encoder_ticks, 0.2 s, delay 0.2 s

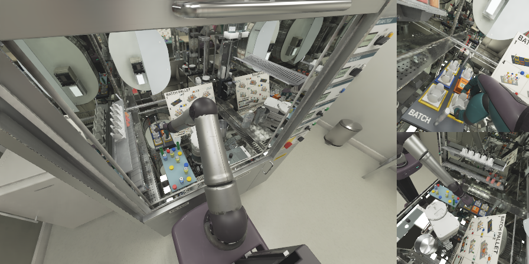R joints 11 58 18 81 55 -3 -60, 727 57 61, 12 18 -98, 99 -2 12, 22, tips 15 21 124, 15 73 126, 7 44 66, -10 42 59, -21 41 53. Torso joints 748. Base. Camera 17 121 785, 63 -29 -72, -42 -91 0
2176,2709,2255,2971,2676,2017,1370,22,15,21,124,15,73,126,7,44,66,-10,42,59,-21,41,53,748,0,0,2048

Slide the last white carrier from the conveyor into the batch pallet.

2190,2729,2279,2967,2658,1998,1367,6,16,26,124,16,68,125,7,44,67,-10,42,60,-21,41,53,748,0,0,2048
